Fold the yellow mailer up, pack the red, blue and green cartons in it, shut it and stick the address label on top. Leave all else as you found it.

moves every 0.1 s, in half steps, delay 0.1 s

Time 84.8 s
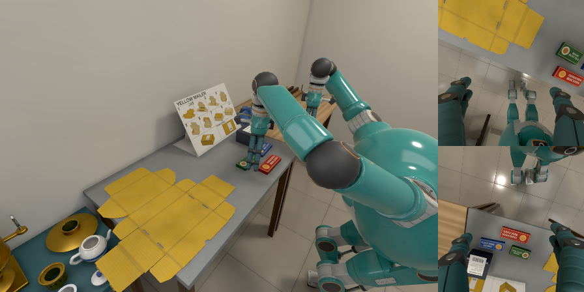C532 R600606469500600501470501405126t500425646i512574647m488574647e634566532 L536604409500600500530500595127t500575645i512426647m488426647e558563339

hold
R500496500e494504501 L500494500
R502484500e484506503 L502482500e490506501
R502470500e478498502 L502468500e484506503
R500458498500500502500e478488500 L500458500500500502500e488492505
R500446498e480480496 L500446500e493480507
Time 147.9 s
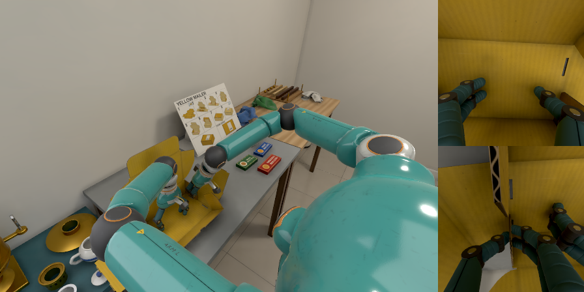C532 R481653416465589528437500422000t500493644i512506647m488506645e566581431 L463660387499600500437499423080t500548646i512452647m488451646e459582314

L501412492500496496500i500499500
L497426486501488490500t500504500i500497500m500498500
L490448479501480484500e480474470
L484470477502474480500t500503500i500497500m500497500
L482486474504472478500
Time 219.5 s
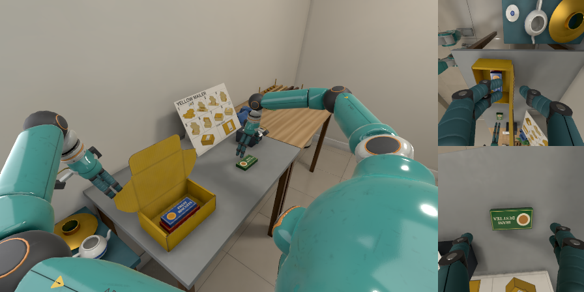C532 R541644477495600505434500425126t500426646i512573647m488573647e607570439 L427608370521594527423499564028t500523645i512478647m488478646e447566289

R502566500t500504501i500497501m500497501
R500560500t500500499i500500499m500500499
R500548500t500504501i500497501m500496501e488516501
R500532500t500498499i500502499m500502499
R500516500t500498499i500501499m500502499
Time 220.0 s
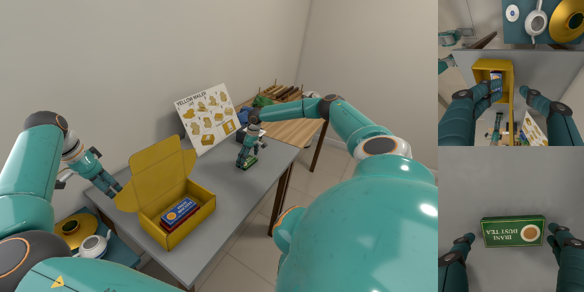C532 R541660478495600505434500425122t500430647i512569648m488569647e604576439 L427608370521594527423499564028t500523645i512478647m488478646e447566289

Rm500502499
R500500500
Rt500504500i500497500m500496500
Rt500512500i500488500m500488500
Rt500512500i500488500m500488500
Rt500509500i500490500m500490500
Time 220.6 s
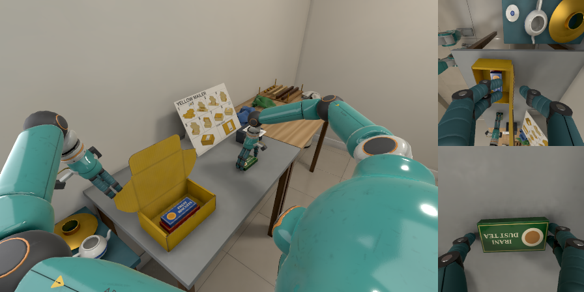C532 R541661477495600505434500425110t500436646i512563647m488563647e604576439 L427608370521594527423499564028t500523645i512478647m488478646e447566289

Rt500500501i500501500m500501500
Rt500503502i500496501m500496501
Rt500512503i500490502m500490502
Rt500517503i500486502m500486502
hold
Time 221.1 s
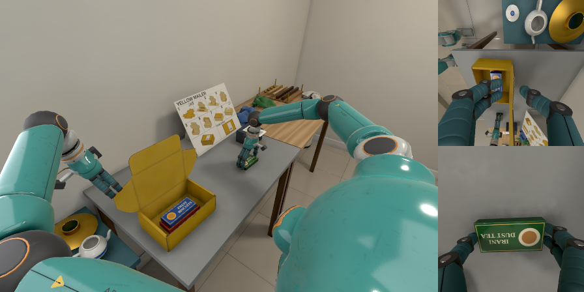C532 R541661477495600505434500425105t500438647i512559647m488559647e604576439 L427608370521594527423499564028t500523645i512478647m488478646e447566289

Rt500519501i500485501m500485501
hold
Ri500485501m500484501
hold
R500496500
R500474500
R498448500
R494424496
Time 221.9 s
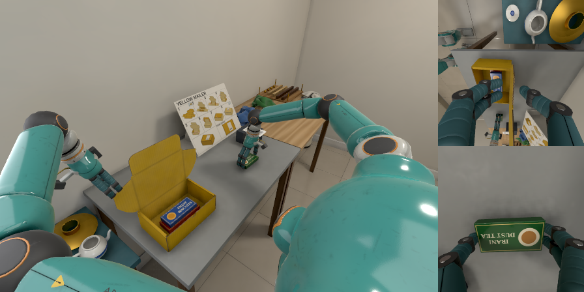C532 R541656477494600505434500425103t500438646i512559647m488558647e605573439 L427608370521594526423499564028t500523645i512478647m488478646e447566289

R489410489
R478410476
R469422461
R455448442e486474499
R446474427e476482500
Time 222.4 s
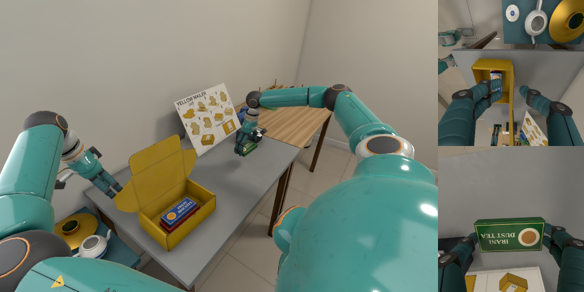C532 R535636471494600505434500425103t500438646i512559647m488558647e607566438 L427608370521594526423499564028t500523645i512478647m488478646e447566289

R443492419498498500500
R441496419
R441500421
R441498421498498500500
R441496421
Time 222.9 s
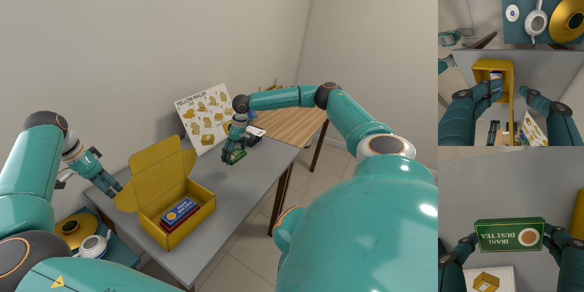C532 R519633447495600505435500424103t500438646i512559647m488558647e595565438 L427608370521594526423499564028t500523645i512478647m488478646e447566289

R439498418e442498495
R439500420e437496491
R436500422
R434498426500498502500
R434504426
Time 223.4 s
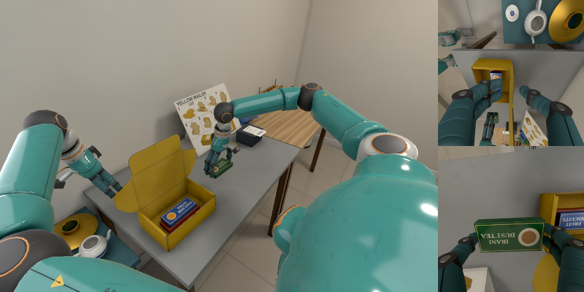C532 R503633427495600505436500423103t500438646i512559647m488558647e582565436 L427608370521594527423499564028t500523645i512478647m488478646e447566289

R432502428
R430500426e420504469
R432500428e421502465
R434502428e423504459
R434502428e426506453
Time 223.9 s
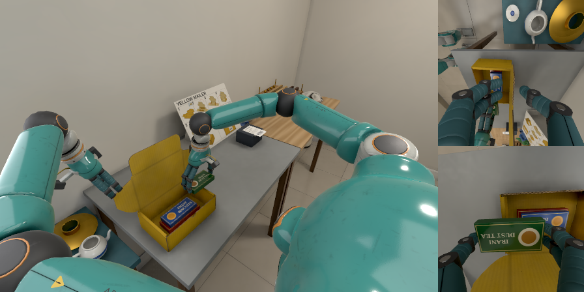C532 R483634405495600504436500423103t500438646i512559647m488558647e557568427 L427609370521594526423500564028t500523645i512478647m488478646e447566289

R434500430e428504450
R445504441
R458502454
R478498476
hold
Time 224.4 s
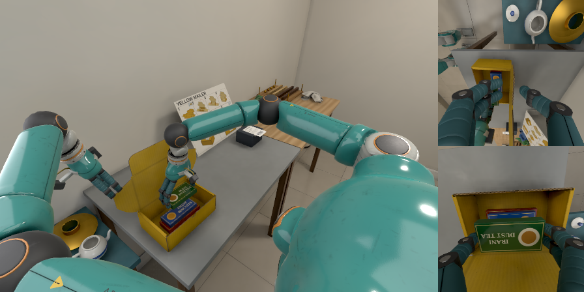C532 R470634391495600505436500423103t500438646i512559647m488558647e543569416 L427608370521594527423499564028t500523645i512478647m488478646e447566289

hold
hold
R496520504
R491544507
R493562507
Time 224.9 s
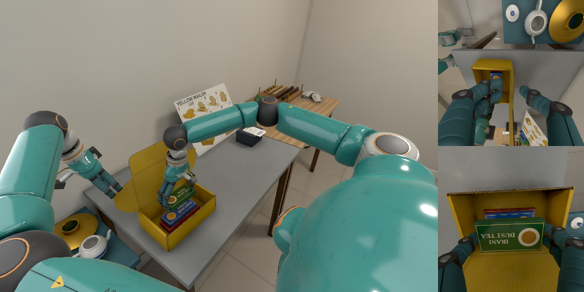C532 R470639392495600504436500423103t500438646i512559647m488558647e542572415 L427608370521594527423499564028t500523645i512478647m488478646e447566289

R498564504
R500556500
R500538500t500514502i500489501m500489501
R500518502t500505501i500496501m500496501
Rt500499500i500501500m500501500
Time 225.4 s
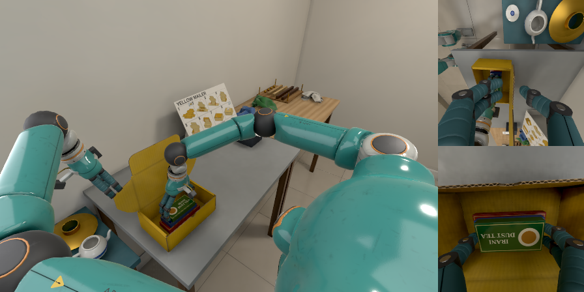C532 R469651393495600504436500423104t500437646i512559647m488559647e542579414 L427608370521594527423499564028t500523645i512478647m488478646e447566289

Rt500498500i500502500m500502500
Rt500497500i500503500m500503500
Rt500497500i500504500m500504500
Rt500496500i500505500m500505500
Rt500498500m500504500
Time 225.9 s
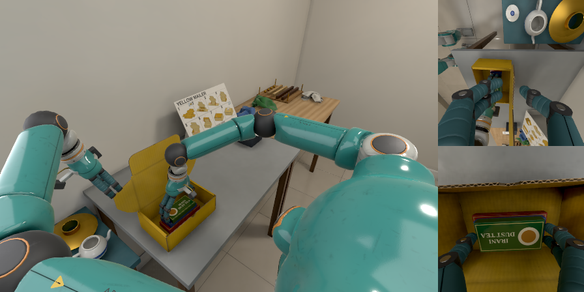C532 R469651393494600504436500423117t500431646i512565647m488565647e542579415 L427608370521594527423499564028t500523645i512478647m488478646e447566289

hold
Ri500501500
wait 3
R500476500e500480502
R502452500t500503500i500497500m500498500
R510438501t500506501i500496501m500496501
R520436502t500503500i500498500m500498500
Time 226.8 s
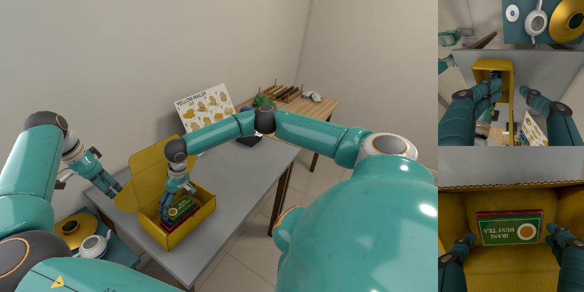C532 R470644393494600505436500423115t500433646i512565647m488566647e543574416 L427608370521594527423499564028t500523645i512478647m488478646e447566289

R524440506500496500500t500503499i500497499m500497499
R525452512500490500500m500497499
R528464520500482502500t500502499i500497499m500497499
R530474529500476504500t500503500i500495500m500495500
R531480533499474506500t500503500i500495500m500495500e547484532
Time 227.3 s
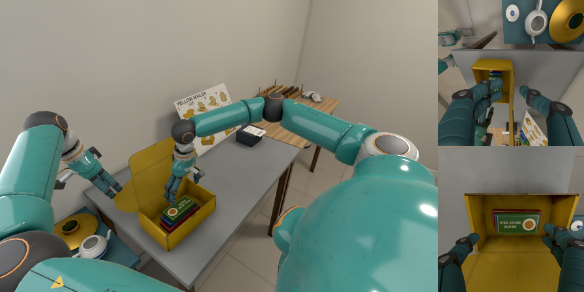C532 R477631396492600504444499417106t500438645i512561646m488560646e551567423 L427608370521594527423499564028t500523645i512478647m488478646e447566289

R533482535499472506500t500503500i500494500m500494500
R533484535500470504500t500503500i500495500m500495500
R533486535498470504500t500507500i500494500m500495500
R533484535497472506500t500504501i500495501m500495501
R533484537499472506500t500513501i500488501m500488501
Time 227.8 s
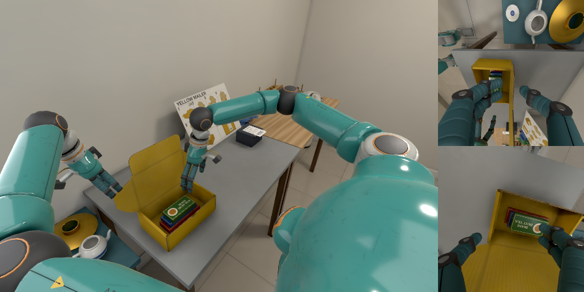C532 R485626406486599500469496405091t500444645i512552646m488553646e565565431 L427608370521594527423499564028t500523645i512478647m488478646e447566289

R531484537499470506500t500502500i500496500m500496500
R531484535500470504500t500505499i500496499m500496499
R533484535500472504500t500500499i500497500m500497500
R533484537499472506500t500512499i500489499m500489499
R531486537499470506500t500503500i500497500m500497500e547492510
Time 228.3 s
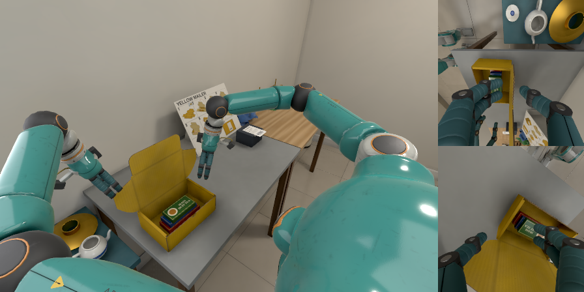C532 R494622415482598495496494400076t500451645i512544647m488544647e579564436 L427608370521594527423499564028t500523645i512478647m488478646e447566289

R529486535499470506500t500503500i500497500m500497500
R523484534499472506500t500503500i500498500m500498500
R517486534500472504500t500510499i500492499m500492499
R509484531500472504500t500503500i500497500m500497500
R504484528499472506500t500504500i500497500m500497500
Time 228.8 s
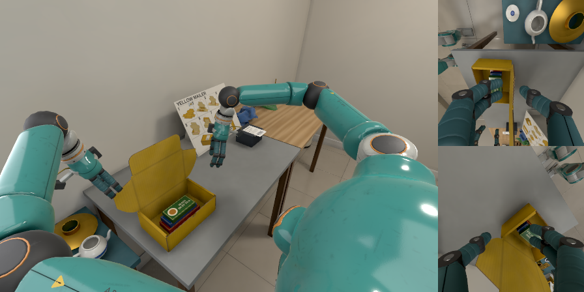C532 R500618424478597489524494403057t500462645i512536646m488536646e587564437 L427608370521594526423499564028t500523645i512478647m488478646e447566289

R496484528499472506500t500512498i500490499m500490499
R488484525499470506500t500505500i500496500m500495500
R478484522501470506500t500501500i500499500m500499500
R472486522502472504500t500505500i500496500m500496500
R466484521500472504500t500502501i500498501m500498501
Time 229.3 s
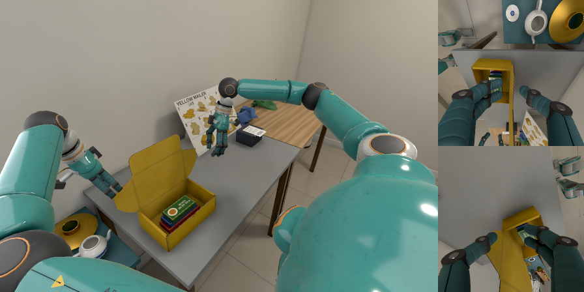C532 R497613431477596482550496413046t500467645i512531646m488531646e584565437 L427608370521594526423499564028t500523645i512478647m488478646e447566289

R462484519499472506500t500505500i500496500m500496500
R458484519499472506500t500514497i500489498m500488498
R458484519501474506500t500504500i500495500m500495500
R460484519501474506500i500499500m500499500
R466486517502476504500t500506499i500495499m500495499
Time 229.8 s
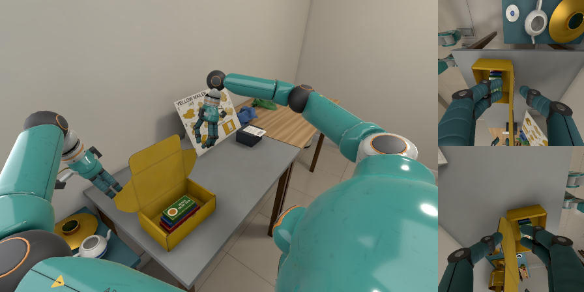C532 R487609436478594476571499429027t500478644i512522646m488522646e570566433 L427608370521594526423499564028t500523645i512478647m488478646e447566289

R479492510500486502500t500502500i500499500m500499500
R494498503500496502500t500506498i500495499m500495499
Rt500495501i500503501m500503501
hold
R500502500t500496502i500503501m500503501 L500502500
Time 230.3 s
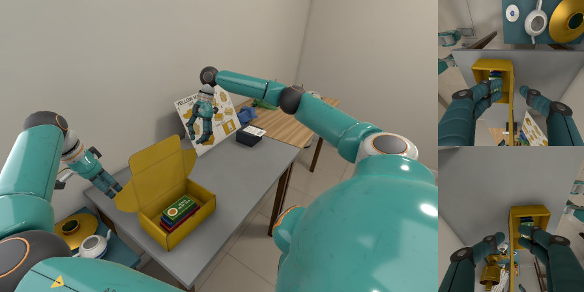C532 R483607438478594473577500436024t500479644i512521646m488520646e566566431 L427608370521594526423499564028t500523645i512478647m488478646e447566289

R494516496t500503500i500498500m500498500e498498500 L503516506t500496499i500503499m500503499
R489530491t500502501i500498501m500498501 L507532513t500497500i500504500m500503500
R487540489500498500500t500503500i500496500m500497500 L511546515t500495499i500504499m500503499
R487544489t500507498i500495499m500495499 L511548515500498500500t500489496i500509497m500508498
R487544487t500503500i500497500m500497500 L511544513t500499500i500501500m500501500
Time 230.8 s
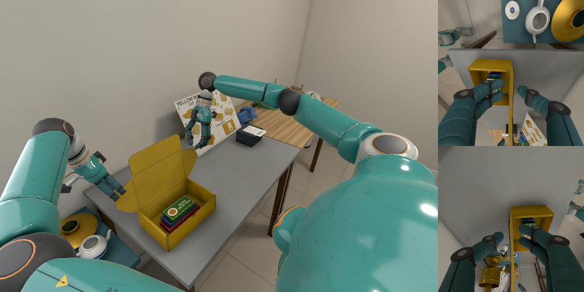C532 R481614436478594473577500437023t500480645i512520646m488520646e564569431 L429616373521594526423500564020t500518645i512482646m488481646e447571290

R489538487t500505499i500496499m500496499 L507536511t500495498i500505499m500504499
R495524494t500511496i500491497m500490497 L505520506t500490497i500508498m500508498
Rt500501500i500499500m500499500 Lt500490496
Rt500495502i500503502m500503502 Lt500507503i500495502m500497502
Rt500498503i500501502m500501502 Lt500509504i500494503m500498503
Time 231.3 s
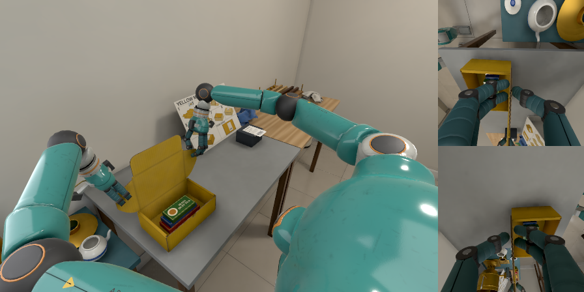C532 R479620434478594473577500437008t500488643i512513645m488513645e563572430 L430622375521594527422500563001t500508641i512490644m488490644e447573291

Ri500497501m500497501 Lt500501502i500500501m500499501
Rt500504500i500495500m500495500 Lt500484493i500512495m500511495
Rt500505500i500495500m500495500 Lt500499500i500502500m500502500
Rt500505500i500495500m500495500 Lt500500502i500501502m500501502
Rt500504500i500495500m500495500 Lt500497500i500503500m500502500
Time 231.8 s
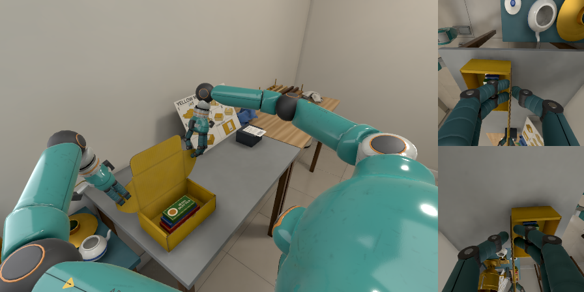C532 R479620434478594473577500437004t500489645i512511647m488510647e564572431 L430622375521594527422499563003t500510643i512490645m488490645e447573291

Rt500505500i500495500m500495500 Lt500482491i500514494m500513494
Rt500505498i500496498m500496498 Lt500472482i500523488m500522488
Rt500517491i500488494m500487493
Rt500527482i500479488m500479487 Lt500476485
R502500498500502500500t500529480i500477487m500476486 L500498500500498500500m500520490
R504500494500514500500i500477487m500476487 L504498496500486500500
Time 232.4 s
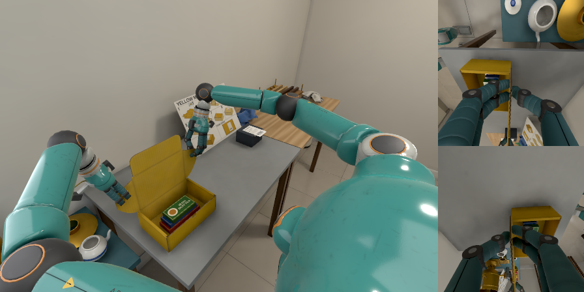C532 R479620434478594473577500437000t500493645i512507646m488507646e564572431 L430622375521594527422500563000t500506643i512492645m488493645e447573291

R507500491500528500500 L511500493500474500500e491492469
R509498487500534500500 L515500493500466500500e491490463
R509498487500534502500 L517498493500464500500e493492465
R509498485500536502500 L517498493502464500500e493492469
R509500485500536500500 L516500495502464500500
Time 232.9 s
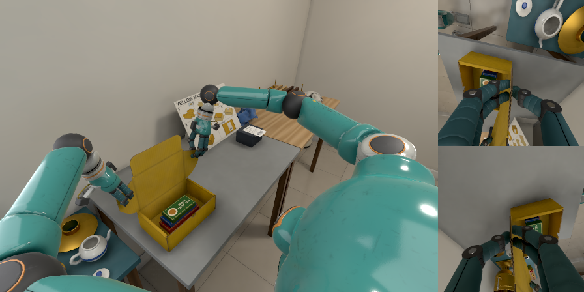C532 R481620432472594480558500418000t500493644i512507646m488507646e572570434 L433622373513594531408499540000t500507643i512493645m488493645e445571282

R507500485500536500500e522486506 L518500498500464500500
R506498482500536502500e520484506 L518500498500464500500
R504498482500536502500e516486503 L520500500502464500500
R504500480500536500500 L522502500502464500500
R502496480500536502500 L520498500500464500500
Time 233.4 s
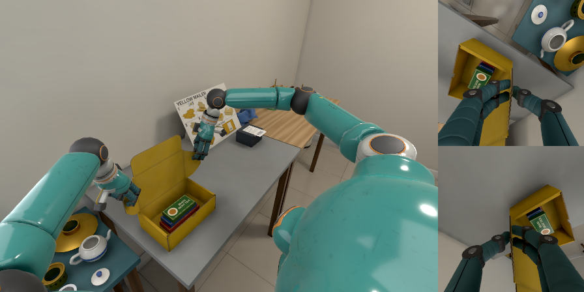C532 R483621428467594490530501405000t500493644i512507646m488507646e577568436 L436622372503594534401499510000t500507643i512493645m488493645e444569278

R502500480500536502500 L520502502500464500500
R502500480500536502500 L522502504502464500500
R500500478502536502500 L522502504502464502500
R498500476502536502500 L524502506502464502500
R496500474502536502500 L527502508502464502500
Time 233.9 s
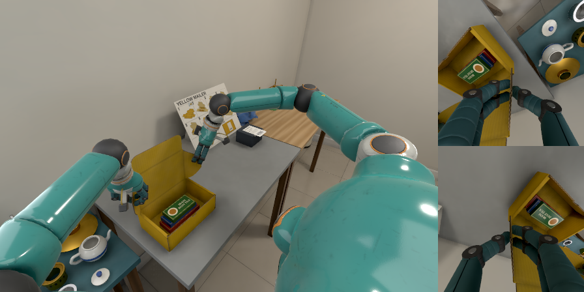C532 R484621423464593504492501400000t500493644i512507646m488507646e578565435 L441622372488593534404498473000t500507643i512493645m488493645e444567278

R494500473502536504500e482488494 L525502510504464502500e504490520
R492500473502534504500 L525502510504464502500
R490500475502534504500 L525502512504466502500
R488500475500534504500 L523504516504466500500
R488502475500536504500 L523504518504464500500
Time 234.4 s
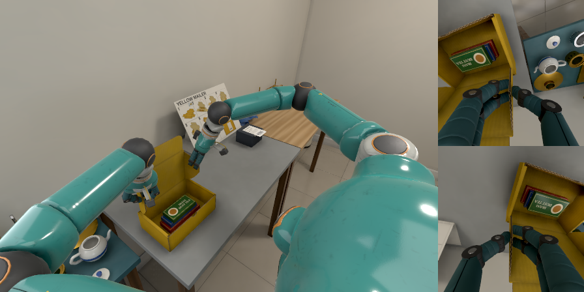C532 R483622417465592517459502409000t500493645i512508646m488505646e572564434 L447623374476592531419498442000t500507643i512492645m488495644e445566284

R488502475501534506500i500476487m500479488 L525504518506466503500t500475484m500517491
R490504473505530510500 L527508514509470507500
R494510471509524515500 L529514509513476511500
R513522469514510519500i500474486m500481489 L533526493515490517500i500523487m500515491
R531538471520496520500e513516507 L536542475516504523500
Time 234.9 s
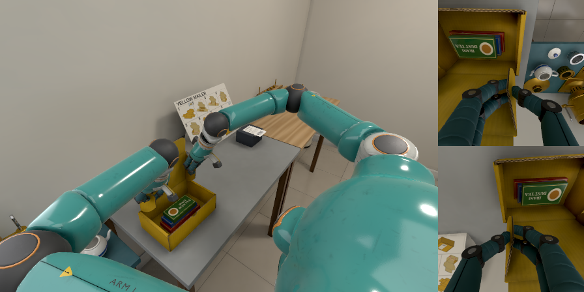C532 R482624411463587531435499424000t500492645i512509647m488504645e568566432 L452625377461587531438500421000t500507643i512491646m488496644e447568289

R536550473524490520500 L535554469516510527500
R534556475525490518500 L528562472514510527500
R526558480523490516500i500472484m500482490 L522564478512508523500e500542504
R519552486519492514500 L515558485508506521500i500525486m500514493e501540508
R509530493511496507500m500483491 L509538493503504512500
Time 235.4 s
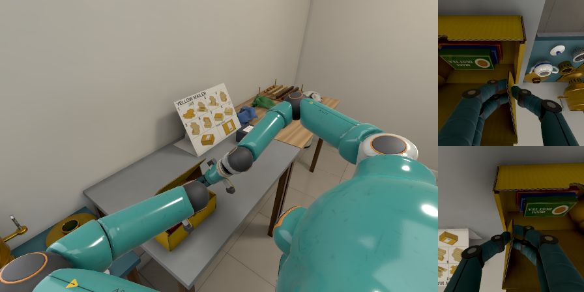C532 R490636406445570545439504421000t500493644i512510647m488503644e570576433 L459637369444570545434496425000t500507643i512490646m488496643e446578288

R500510496
hold
Ri500471483m500484492
Rt500522487i500478488m500488494 L500510502496502500500
R498502500500496496500t500508497i500492497m500496499 L498510498490508503500i500526485m500513495
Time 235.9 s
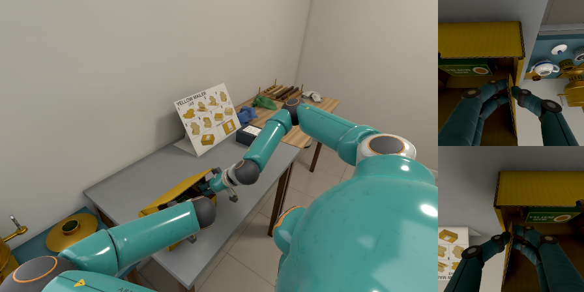C532 R491639406443567547440505421000t500492644i512510647m488503645e569577433 L460639369442567547434495425000t500507643i512490646m488496643e446579288

R500500502t500499500i500501500m500501500 L499510494485512509500
R500500502502496496500t500498500i500502500m500502500 L499508494487508507500
R500500504504496496500t500501499i500500499m500500499
R502498504504496496500t500501499i500501500m500501500
R504496502502496496500t500498499i500504500m500504500
